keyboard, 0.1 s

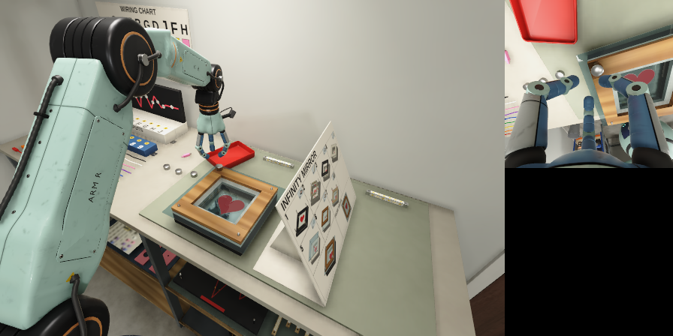R -122 459 682, 0 100 -1, 24 -1 -97, 35, tips 0 -25 146, 22 13 146, -22 13 146. Base. Camera 1445, 2 61 79, 100 -3 0

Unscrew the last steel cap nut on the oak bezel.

> d2 f9 s2 e5
